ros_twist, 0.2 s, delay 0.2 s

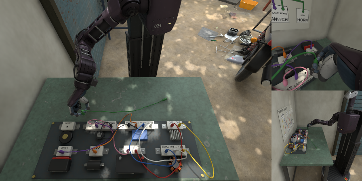R 395 -480 113, 50 9 -86, 29 -95 7, 2, tips 16 28 90, 15 47 92, 5 38 52, -8 37 46, -18 35 43. Base. Camera 688 -334 636, -54 17 -83, 31 95 0

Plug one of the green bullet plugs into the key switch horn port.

twist: {linear: {x: 0.012, y: 0.003, z: -0.044}, angular: {x: 0.00, y: 0.00, z: 0.00}}
gripper: {position: 0.000}
thumb: {thumb_x: 0.000, thumb_y: 0.000, thumb_z: 0.000}
index: {index_x: 0.000, index_y: 0.000, index_z: 0.000}
middle: {middle_x: 0.000, middle_y: 0.000, middle_z: 0.000}
ring: {ring_x: 0.000, ring_y: 0.000, ring_z: 0.000}
little: {little_x: 0.000, little_y: 0.000, little_z: 0.000}
cmd_vel: {linear: {x: 0.000, y: 0.000}, angular: {z: 0.00}}
